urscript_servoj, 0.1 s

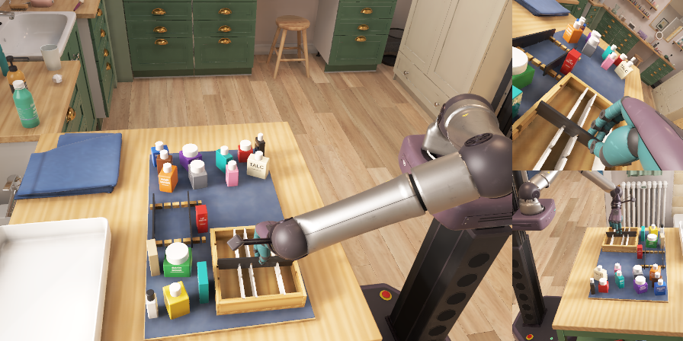R joints -59 73 -51 85 16 55 109, 536 100 79, 4 -6 -100, -1 -100 6, 0, tips 15 38 124, 24 53 125, 6 53 125, -10 43 56, -22 42 51. Torso joints 811. Base. Camera 707 745 872, -17 -76 -63, -98 17 6
servoj([-1.0303, 1.2722, -0.8972, 1.4911, 0.2727, 0.9645, 1.8950])
rq_move(255)
set_thumb([0.015, 0.038, 0.124])
set_index([0.024, 0.053, 0.125])
set_middle([0.006, 0.053, 0.125])
set_ring([-0.010, 0.043, 0.056])
set_little([-0.022, 0.042, 0.051])
set_torso([0.811])
set_base([0.000, 0.000, 0.0000])

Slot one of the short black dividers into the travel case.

servoj([-1.0299, 1.2768, -0.8946, 1.4908, 0.2747, 0.9608, 1.8972])
set_thumb([0.016, 0.048, 0.120])
set_index([0.022, 0.049, 0.123])
set_middle([0.005, 0.047, 0.122])
set_ring([-0.011, 0.043, 0.056])
